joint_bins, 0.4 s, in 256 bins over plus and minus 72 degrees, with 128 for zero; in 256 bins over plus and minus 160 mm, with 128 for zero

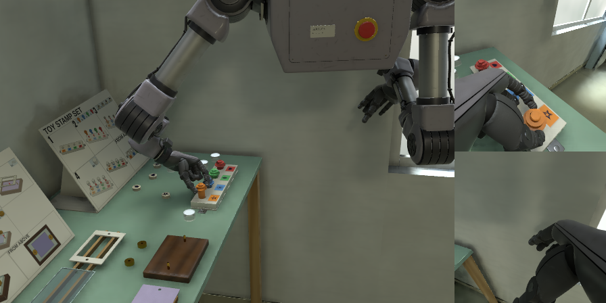R joints -23 0 137 21 -70 24, 361 -178 232, 10 57 -82, 98 -19 -1, 96, tips 15 -12 123, 26 105 124, 5 106 125, -16 106 122, -40 102 103. L joints -20 40 92 89 -70 -40, 241 338 58, -44 -43 -79, -77 63 9, 19, tips 15 -22 124, 22 -68 125, 5 -44 63, -12 -43 56, -28 -40 51. Torso joints 570. Base. Camera -1129 215 759, 92 2 -39, 1 -100 -4

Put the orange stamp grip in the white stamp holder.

128 128 128 128 128 128 255 128 128 128 128 128 128 128 128 128 128 128 128 128 128 128 130 125 124 126 127 126 11 128 128 128 128 128 128 128 128 128 128 128 128 128 128 128 128 128 128 128
